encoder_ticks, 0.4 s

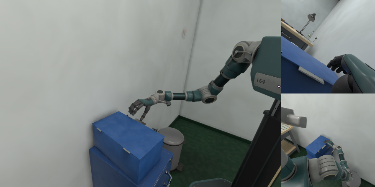R joints -1 30 7 84 108 -42 -83, 559 -273 172, 58 37 -73, 62 39 69, 83, tips 15 -2 124, 21 96 125, 4 96 125, -13 96 122, -28 97 106. Torso joints 690. Camera 686 415 612, -18 -90 -39, -98 17 6
2040,2385,2128,3001,3275,1569,1104,83,15,-2,124,21,96,125,4,96,125,-13,96,122,-28,97,106,690

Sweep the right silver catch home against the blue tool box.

2221,2322,2209,2647,3400,1372,825,83,15,-3,124,21,96,125,4,96,125,-13,96,122,-28,97,106,690
